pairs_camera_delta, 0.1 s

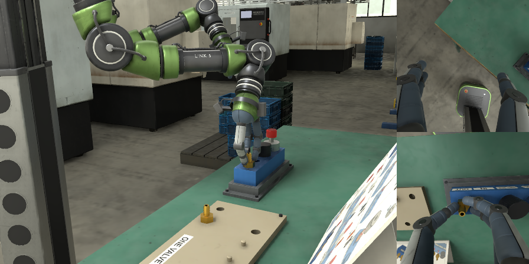R 115 59 959, 4 97 24, 47 -23 85, 13, tips 0 -16 144, 12 8 144, -12 21 146. L 126 -184 1344, 40 86 31, 9 30 -95, 126, tips 0 75 145, 12 -74 147, -12 -74 147. Base. Camera 397, -3 -96 -26

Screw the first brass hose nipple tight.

R: position x=+3 y=+5 z=+2 rotation rx=+0.6 ry=-0.1 rz=-0.2 grip=+6 thumb thumb_x=+0 thumb_y=-2 thumb_z=+1 index index_x=+0 index_y=+9 index_z=+3 middle middle_x=+0 middle_y=-1 middle_z=+0 | L: position x=+1 y=+0 z=+0 rotation rx=+0.1 ry=+0.0 rz=+0.1 | base forward=+0 left=+0 turn_left=+0.0
